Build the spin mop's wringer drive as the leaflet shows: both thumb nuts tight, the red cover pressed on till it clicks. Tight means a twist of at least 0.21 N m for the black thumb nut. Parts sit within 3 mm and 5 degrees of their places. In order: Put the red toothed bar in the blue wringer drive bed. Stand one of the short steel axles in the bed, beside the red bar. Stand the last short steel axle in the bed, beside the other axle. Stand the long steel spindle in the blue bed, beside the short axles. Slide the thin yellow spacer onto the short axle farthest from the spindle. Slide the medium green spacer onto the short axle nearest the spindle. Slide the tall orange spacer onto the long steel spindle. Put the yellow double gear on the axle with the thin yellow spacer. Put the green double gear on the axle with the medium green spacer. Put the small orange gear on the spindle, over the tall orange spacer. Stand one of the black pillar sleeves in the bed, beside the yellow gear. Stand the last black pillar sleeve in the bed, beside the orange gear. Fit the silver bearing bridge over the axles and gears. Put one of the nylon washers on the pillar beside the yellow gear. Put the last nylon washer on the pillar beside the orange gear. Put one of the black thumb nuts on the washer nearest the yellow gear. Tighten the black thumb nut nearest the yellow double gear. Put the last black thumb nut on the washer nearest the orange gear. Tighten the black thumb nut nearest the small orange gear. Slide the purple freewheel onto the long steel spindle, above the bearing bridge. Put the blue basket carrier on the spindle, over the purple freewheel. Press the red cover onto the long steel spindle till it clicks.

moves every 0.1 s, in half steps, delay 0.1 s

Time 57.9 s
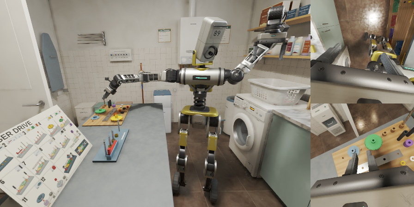C517 R391583556434573517526500597024e479550596 L649511458500600500405500532110e687485512

R459500598e517504515
R457500599500502500500e511500510
R460500600500502500500e505502504
R463498600e500502500
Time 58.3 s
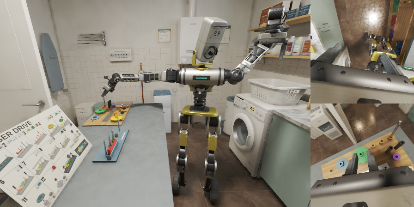C517 R382583577435573519527500596024e482550599 L649511458500600500405500532110e687485512

R465500601500504500500e498498497
R465500601e489494490
R464498599501502502500e479494483
R464498592501502502500e473492472
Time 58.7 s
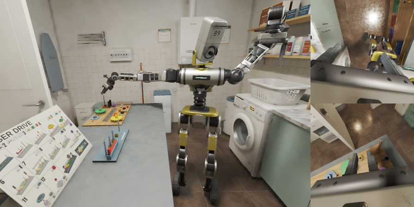C517 R375583599435574520529500596024e481550598 L649511458500600500405500532110e687485512

R469500577e463490465
R477500553
R489498524
R498498504
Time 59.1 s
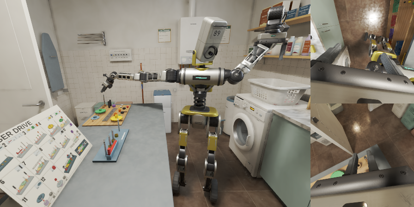C517 R369583616435573520530500595024e475548592 L649511458500600500405500532110e687485512

hold
hold
R499524498
R499548498
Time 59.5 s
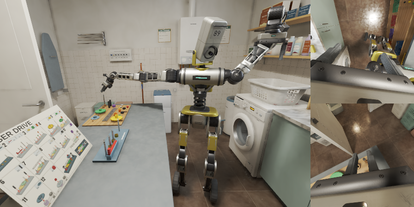C517 R368583617435573521530500595024e475548591 L649511458500600500405500532110e687485512

R500554500
R500548500
R500548500
R500548500
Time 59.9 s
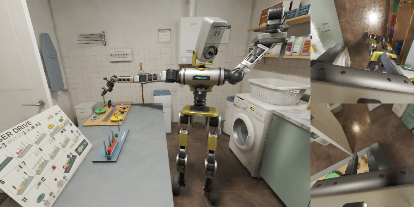C517 R368593617435573521530500595024e475552590 L649511458500600500405500532110e687485512

R499536498
R499522498
R502510499
hold
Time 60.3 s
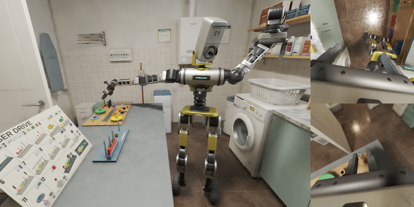C517 R368601617435573521530500595024e474555588 L649511458500600500405500532110e687485512

hold
hold
R500500500500500500475
hold
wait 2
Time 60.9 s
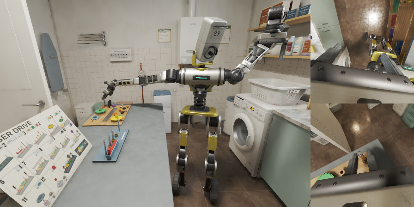C517 R368602617435573521530500595024e474555589 L649511458500600500405500532110e687485512

hold
hold
R500496500
R500480500
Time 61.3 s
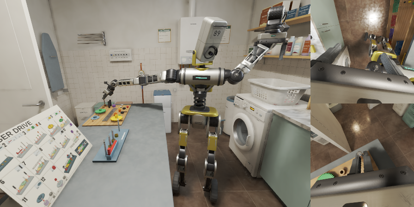C517 R368602617435573521530500595008e474555589 L649511458500600500405500532110e687485512

R501464494
R511462469e523496528
R526470440
R535480418
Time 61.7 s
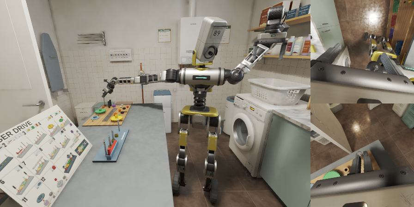C517 R370595612435573521530500595008e476553592 L649511458500600500405500532110e687485512

R539490406
R539498398e519504519
R536500398e510506508
R538500397e504504502
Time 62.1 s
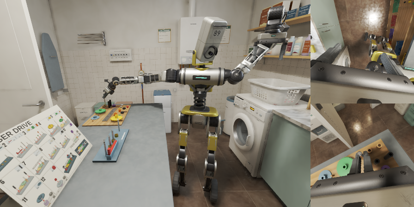C517 R378593592435573521530500595008e483554599 L649511458500600500405500532110e687485512

R542500399e499502498
R546500401e494502494
R547500403e489500490
R546500401e483498485
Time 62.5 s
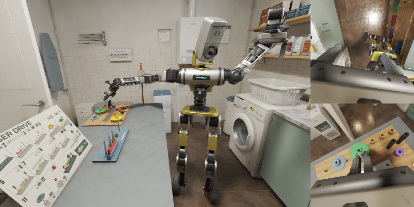C517 R387593571435573521530500595008e483554599 L649511458500600500405500532110e687485512

R545500400e476496477
R542500399e469492470
R540500400e466490465
R540500400e461488458
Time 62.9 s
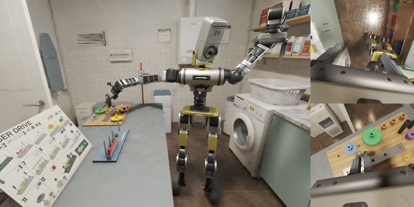C517 R396593550435573521530500595008e479553595 L649511458500600500405500532110e687485512

R543500401
R543500401
R541500402
R541500402
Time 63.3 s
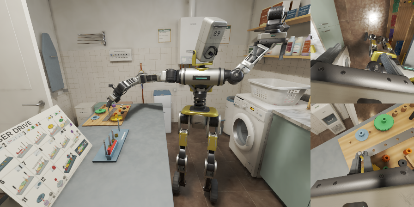C517 R405593528435573521530500595008e470550585 L649511458500600500405500532110e687485512

R543500401
R543500401
R540502400
R540502400
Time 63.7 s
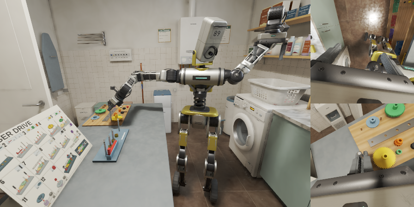C517 R414593507435573521530500595008e462543568 L649511458500600500405500532110e687485512

R541502402e486464397
R543500401
R543498401
R543504401
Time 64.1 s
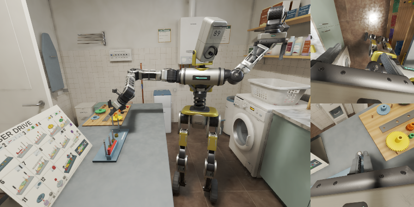C517 R423593485435573521530500595008e458536546 L649511458500600500405500532110e687485512

R541504402
R537506414
R531506430
R517504460
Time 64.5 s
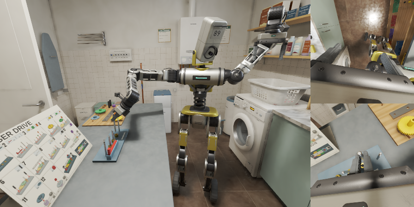C517 R431594466435573521530500595008e461533525 L649511458500600500405500532110e687485512

R505502485
hold
hold
hold
hold
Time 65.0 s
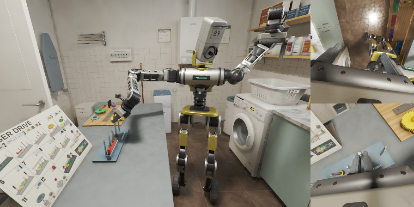C517 R433595462435573521530500595008e462534519 L649511458500600500405500532110e687485512

hold
R498498501
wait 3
R500506500
R502512499
R502514499
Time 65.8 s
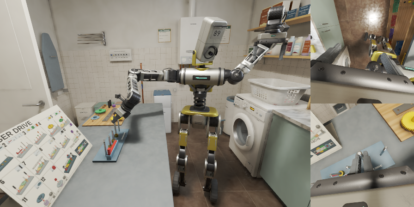C517 R433596462435573521530500595008e462534519 L649511458500600500405500532110e687485512

R500510500
R501510502
R500512500
R500514500
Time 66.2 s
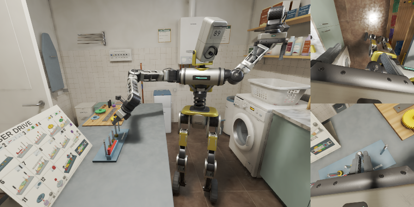C517 R433598462435573521530500595008e462535519 L649511458500600500405500532110e687485512

R500512500
R500510500
R500506500
hold
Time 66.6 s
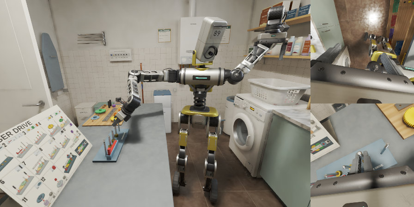C517 R433601462435573521530500595008e463536518 L649511458500600500405500532110e687485512

hold
R500500500500500500527
hold
hold
hold
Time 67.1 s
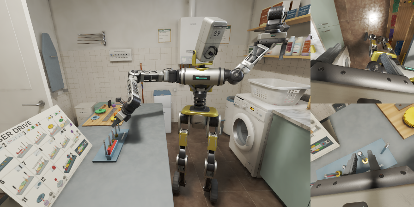C517 R433601462435573521530500595035e463536518 L649511458500600500405500532110e687485512

R500492500
R500454500e500474507
R499420506500496500500e495464522
R492426532500478496500
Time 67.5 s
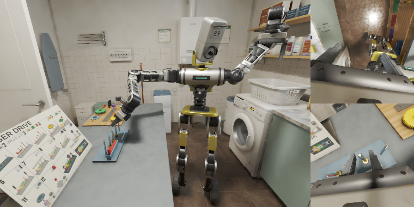C517 R433597462435573520530500595035e463534519 L649511458500600500405500532110e687485512

R484456563500458493500
R480482587499446491500
R481494596501440490500
R484500596501436490500
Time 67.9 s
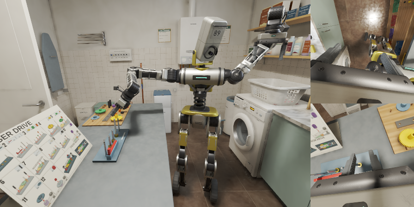C517 R430586474435576503504500600035e458533543 L649511458500600500405500532110e687485512

R484500596502434489500
R483502599505436490500e565584648
R483502599506436491500e574580619
R484502601506436491500
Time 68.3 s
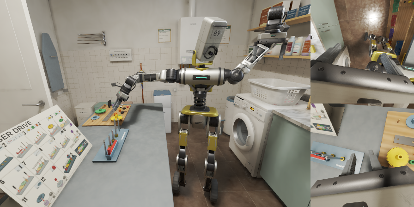C517 R427585495447581475457500590035e467549579 L649511458500600500405500532110e687485512

R483502602507436493500
R473502598508438495500e549526547
R463502593508440495500e526516521
R460504593509442496500e507500507
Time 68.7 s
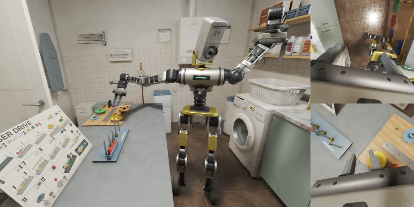C517 R423586516468585458421500562035e481559595 L649511458500600500405500532110e687485512

R465504597509442496500e499492503
R481504603511440498500e496488500
R495508606512436500500e496488500
R506512608513434501500e497486502
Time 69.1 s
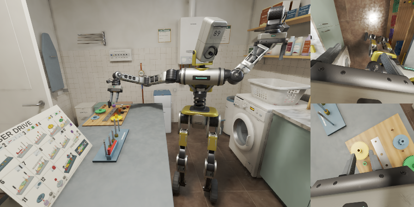C517 R416586537490588454403500523035e482558596 L649511458500600500405500532110e687485512

R514516610513432501500e497472507
R510522611513432501500e493458504
R499528608512432504500e487446499
R489536605512436504500e479456485
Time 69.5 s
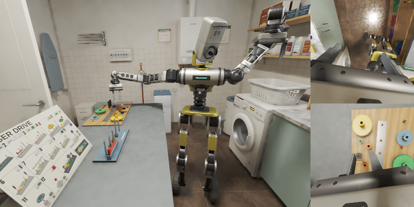C517 R418590561510592462403500474035e481553597 L649511458500600500405500532110e687485512

R485544602512438507500e469476475
R485560591509442506500e471496466
R486574578509448506500
R490574551508468505500
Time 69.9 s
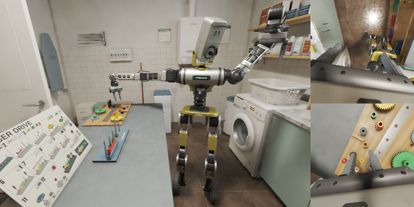C517 R415599582521594475425499434035e476547592 L649511458500600500405500532110e687485512

R493564526505486504500
R497538509
R498512504
hold
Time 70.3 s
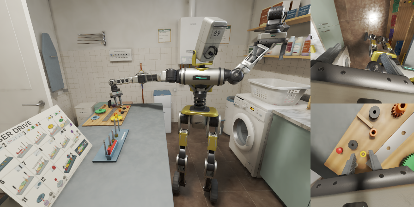C517 R414612589522596481436500423035e472550587 L649511458500600500405500532110e687485512

R500500500
R500504500
R500518500
R499530498
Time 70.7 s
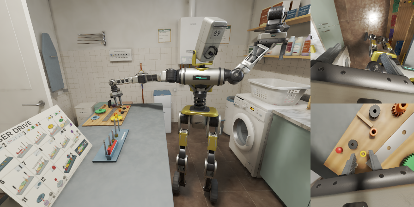C517 R414612590522596481436500424035e472550587 L649511458500600500405500532110e687485512

R497532499
R497526499
R500518500
R500510500
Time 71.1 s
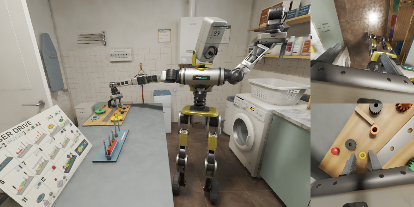C517 R414619589522596481436500424035e471553585 L649511458500600500405500532110e687485512

hold
R500502500
hold
hold
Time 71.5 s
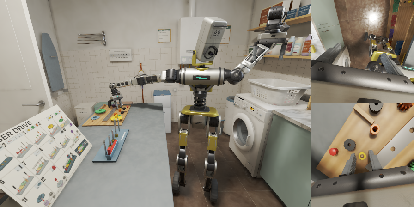C517 R414620589522596481436500424035e471553584 L649511458500600500405500532110e687485512

R500500500499500498464
hold
R499498498500500500500
hold
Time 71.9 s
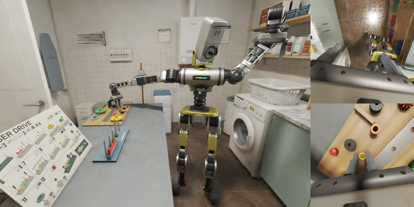C517 R414620589523595480436500424019e470554583 L649511458500600500405500532110e687485512

R500496500
R500482500
R500460500
R501432494500510500500
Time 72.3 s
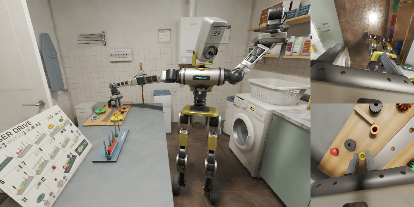C517 R414618589523596481435500424019e470553584 L649511458500600500405500532110e687485512

R504412483500520500500e523474540
R505406463500528500500
R506412443499534498500
R509428422499538498500
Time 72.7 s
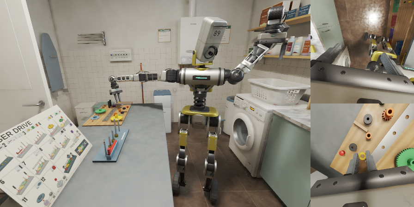C517 R414601586519596478426500432019e475547592 L649511458500600500405500532110e687485512

R511444407500542500500
R513460399500546500500
R512472394497546499500e506510506
R511482393497546499500e499512498
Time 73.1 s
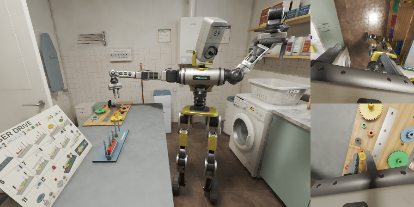C517 R416588567512596474409500458019e479545597 L649511458500600500405500532110e687485512

R510488391499548498500e496508493
R511494393499548498500e491504489
R511496393498548501500
R511498393498548501500
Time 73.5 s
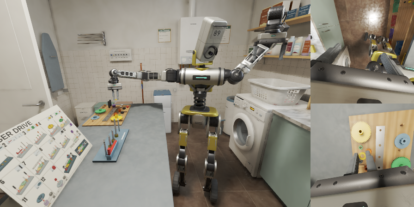C517 R418585544503596471400500491019e478546595 L649511458500600500405500532110e687485512

R513500391499548498500
R512502394499546498500
R512500394500546500500e464492452
R512500394500548500500
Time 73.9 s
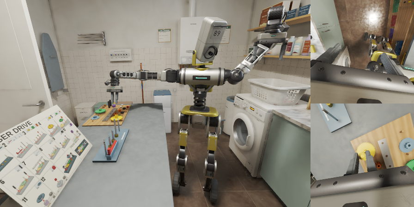C517 R421585521493596472403500526019e473544589 L649511458500600500405500532110e687485512

R512500394498548501500
R511500395498548501500
R512498397500548500500
R514500396500548500500
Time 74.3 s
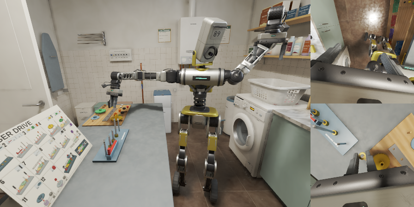C517 R424585498483596476418500557019e464542575 L649511458500600500405500532110e687485512

R514500396500548500500e474486400
R512500397498548501500e481484393
R514500396498548501500e490484389
R514504396500548500500
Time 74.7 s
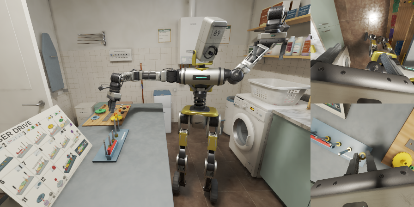C517 R426585475476596484443500582019e458539554 L649511458500600500405500532110e688485512

R514506396500546500500
R515512398498546501500
R516516399498546501500
R515526402500546500500
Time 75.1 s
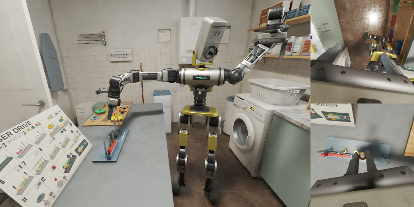C517 R429587453472596493475500597019e460537527 L649511458500600500405500532110e687485512

R512538409500542500500
R510552431499526503500
R506554458499510503500
R500536481498502501500
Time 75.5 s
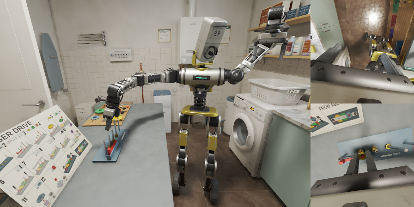C517 R432595434471596502503499600019e471540502 L649511458500600500405500532110e687485512

hold
hold
hold
R500506500
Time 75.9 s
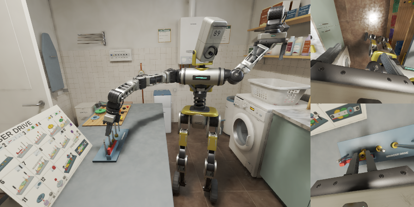C517 R432599432470595501504500600019e474542499 L649511458500600500405500532110e687485512

R500514500
R500514500
R500510500
R500510500
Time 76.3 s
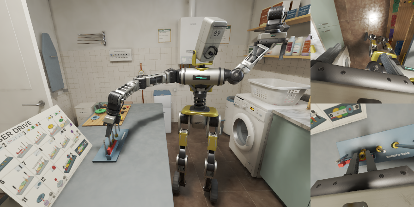C517 R432601432470596501504500600019e474543498 L649511458500600500405500532110e687485512

R500512500
hold
hold
hold
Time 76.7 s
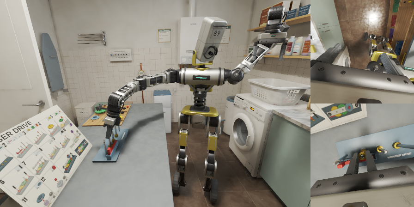C517 R432603432470595501504500600019e474544498 L649511458500600500405500532110e687485512

R501522502
R500544500
R500556500
R500550500
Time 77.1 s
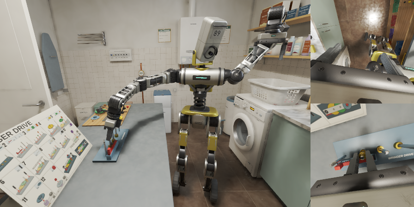C517 R432608432470595501504500600019e474547498 L649511458500600500405500532110e687485512

R500534500
R500516500
R500506500
hold
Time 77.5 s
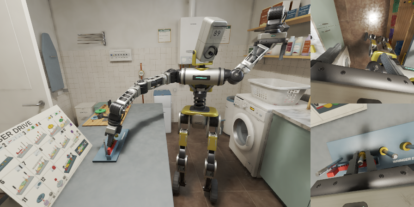C517 R432615432470595501504500600019e476550497 L649511458500600500405500532110e687485512

hold
hold
R500500500500500500516
hold
